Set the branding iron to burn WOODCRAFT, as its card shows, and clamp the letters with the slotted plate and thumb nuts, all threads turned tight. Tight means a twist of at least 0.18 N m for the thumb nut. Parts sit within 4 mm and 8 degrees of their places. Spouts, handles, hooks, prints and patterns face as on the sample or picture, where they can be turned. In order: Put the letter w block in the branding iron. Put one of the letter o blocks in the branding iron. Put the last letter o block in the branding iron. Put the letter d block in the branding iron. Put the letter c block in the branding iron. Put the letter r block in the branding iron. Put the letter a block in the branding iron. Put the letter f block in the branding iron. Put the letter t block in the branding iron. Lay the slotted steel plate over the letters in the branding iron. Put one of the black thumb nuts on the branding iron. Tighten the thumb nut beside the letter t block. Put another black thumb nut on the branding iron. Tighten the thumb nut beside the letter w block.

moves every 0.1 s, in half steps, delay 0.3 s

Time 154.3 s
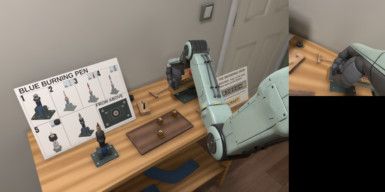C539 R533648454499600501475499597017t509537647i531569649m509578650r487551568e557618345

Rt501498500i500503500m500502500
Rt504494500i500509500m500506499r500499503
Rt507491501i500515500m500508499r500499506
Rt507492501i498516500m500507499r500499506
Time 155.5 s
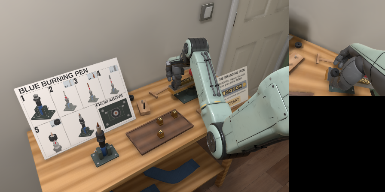C539 R531644454500600501476499597042t519526648i531587650m508587650r487549579e556617346

R396508510500494500500
R396522510500494500500
R400534510502492501500
R405546510502492501500
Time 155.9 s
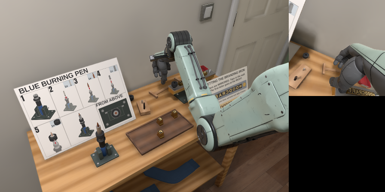C539 R511641456501600500471500596042t519526648i531587650m508587650r487549579e548614352

R410556507501494503500
R423566507501494503500
R442570504502494501500
R466560503502496501500
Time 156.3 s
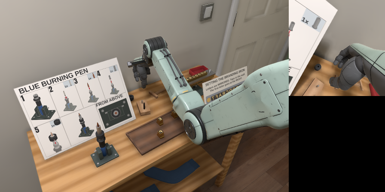C539 R490651458501600500466501594042t519526648i531587650m508587650r487549579e539610355

R487544501501498503500
R497522501501498503500
hold
hold
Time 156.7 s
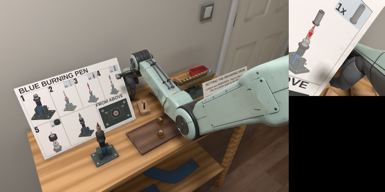C539 R481664459501600500463501593042t519526648i531587650m508587650r487549579e536608356

hold
R502512501
R502524501
R500528500
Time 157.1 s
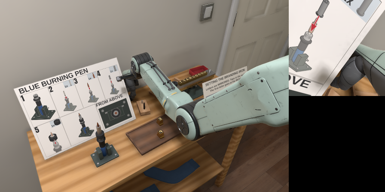C539 R481665459500600500462500593042t519526648i531587650m508587650r487549579e536608356

R500524500t500501500i500498500m500499500
R500518500t500504500i500495500m500496500
R500512500i500495500m500496500
R500506500t500504500i500495500m500496500
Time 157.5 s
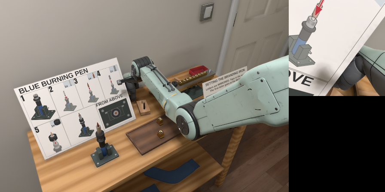C539 R481670459500600500462500593042t519526648i531586650m508587650r487549579e536608356

Rt500503500i500495500m500496500
Rt500503500i500495500m500496500
Rt500503500i500495500m500496500
Rt500503500i500495500m500496500
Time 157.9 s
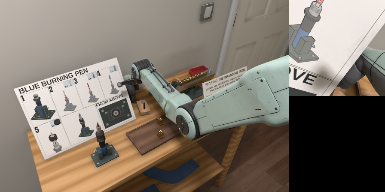C539 R481672459500600500462500593031t519530648i531580650m508582650r487549579e536608356

Rt500504500i500495500m500496500
Rt500499500i500499500m500496500
R502498501m500496500
R508484501m500496500
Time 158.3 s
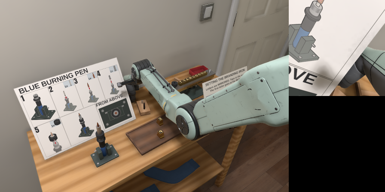C539 R481672459500600500462500593023t519533649i531574650m508576650r487549579e536608356

R520466504500498500500m500495500
R543452512500494500500t501507499i500497499m500499499
R567446517500490500500t501514497i499493498m500497498r500500497
R584450523500486500500t501520495i499491497m500494496
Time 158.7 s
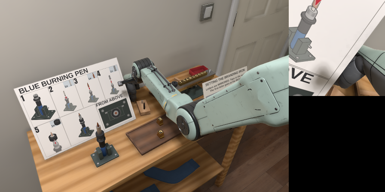C539 R483668459500600500462500592023t519531649i531574650m508572650r487549579e537609356

R592456524500484500500t501520494i498490497m500491496r500500496
R594460525498486499500t502522493i498488496m500490495r500500497
R596462525498486499500t502524493i498487496m499489495r500500497
R598466526500486500500t502525492i498486495m499488495r500500497
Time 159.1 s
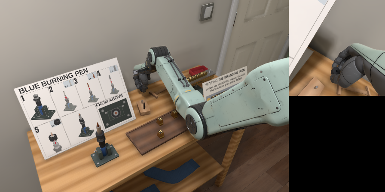C539 R500657464500600501453499588018t520535648i531573650m508573649r487549576e545610358

R600470525500486500500r500501497
R600472525498486499500r500501497
R599472527498486499500
R598476526500486500500r500501497
